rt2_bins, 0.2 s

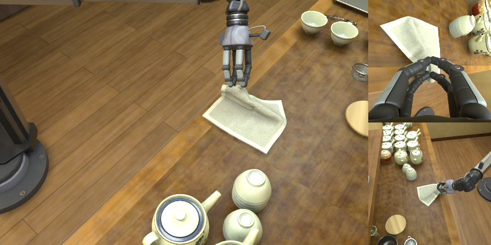R 341 1073 83, 70 -3 -71, 58 -56 59, 0, tips 18 -2 147, 18 7 148, -18 7 147, -18 -7 148. Camera 1017 854 791, -61 6 -79, 9 100 1

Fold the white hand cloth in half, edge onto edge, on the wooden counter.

0 143 115 118 127 143 119 255 128 128 128 128 128 128 128 128 128 128 128 128
